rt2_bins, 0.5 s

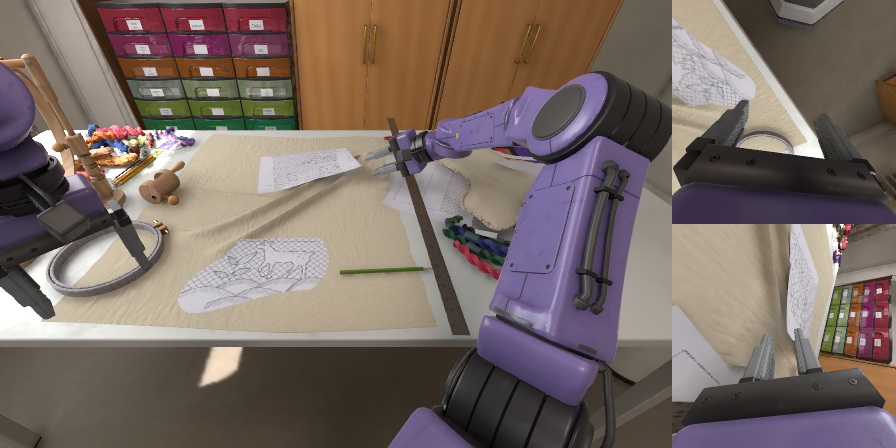R 533 -624 814, 83 20 -53, 52 8 85, 30. L 493 -24 900, 0 0 -100, 0 100 0, 94. Camera 110 -61 1190, 55 -55 -64, -71 -71 0

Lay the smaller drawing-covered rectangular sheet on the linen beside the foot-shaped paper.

0 128 128 127 128 128 128 173 128 128 128 128 128 128 0
